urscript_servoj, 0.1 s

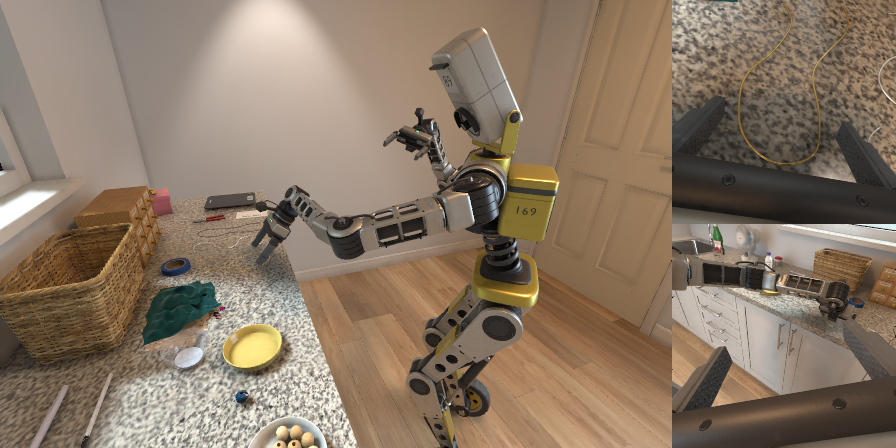R joints 38 46 2 135 -68 72 -27, 319 -108 290, 18 95 -24, 95 -10 30, 110. L joints 71 31 -70 71 -149 89 82, 637 307 27, 44 48 -76, 73 -68 0, 110. Torso joints 407. Camera 12 970 507, 43 -81 -41, -89 -46 -2
servoj([0.6550, 0.8012, 0.0340, 2.3510, -1.1799, 1.2549, -0.4780]) # right
rq_move(0) # right
servoj([1.2401, 0.5495, -1.2183, 1.2415, -2.5996, 1.5484, 1.4371]) # left
rq_move(0) # left
set_torso([0.407])

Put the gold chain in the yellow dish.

servoj([1.2322, 0.5483, -1.2210, 1.2378, -2.6036, 1.5394, 1.4421]) # left
